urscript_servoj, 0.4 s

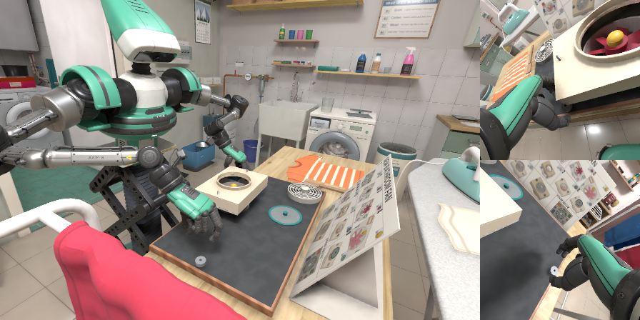R joints 56 72 -58 118 52 -54 38, 512 -252 101, 6 0 -100, 97 23 5, 50, tips 14 14 124, 23 79 125, 6 79 126, -10 40 66, -22 39 60. L joints 70 58 -90 139 26 -91 98, 385 147 57, 0 0 -100, -96 -26 0, 50, tips 15 -14 124, 24 -79 125, 6 -79 125, -10 -40 66, -22 -39 60. Torso joints 236. Base. Camera 813 -636 498, -43 82 -38, 87 48 5
servoj([0.9770, 1.2634, -1.0203, 2.0635, 0.9059, -0.9467, 0.6561]) # right
rq_move(122) # right
set_thumb([0.014, 0.014, 0.124]) # right
set_index([0.023, 0.079, 0.125]) # right
set_middle([0.006, 0.079, 0.126]) # right
set_ring([-0.010, 0.040, 0.066]) # right
set_little([-0.022, 0.039, 0.060]) # right
servoj([1.2210, 1.0156, -1.5644, 2.4235, 0.4586, -1.5819, 1.7119]) # left
rq_move(123) # left
set_thumb([0.015, -0.014, 0.124]) # left
set_index([0.024, -0.079, 0.125]) # left
set_middle([0.006, -0.079, 0.125]) # left
set_ring([-0.010, -0.040, 0.066]) # left
set_little([-0.022, -0.039, 0.060]) # left
set_torso([0.236])
set_base([0.000, 0.000, 0.0000])

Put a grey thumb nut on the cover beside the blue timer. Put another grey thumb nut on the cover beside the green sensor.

servoj([0.9441, 1.2208, -1.0482, 1.9046, 0.9766, -0.8686, 0.4983]) # right
set_little([-0.021, 0.039, 0.060]) # right
servoj([1.2201, 1.0162, -1.5650, 2.4240, 0.4571, -1.5816, 1.7122]) # left
set_thumb([0.015, -0.015, 0.124]) # left
set_ring([-0.010, -0.040, 0.065]) # left
set_little([-0.021, -0.039, 0.060]) # left
set_base([0.000, 0.000, -0.0002])
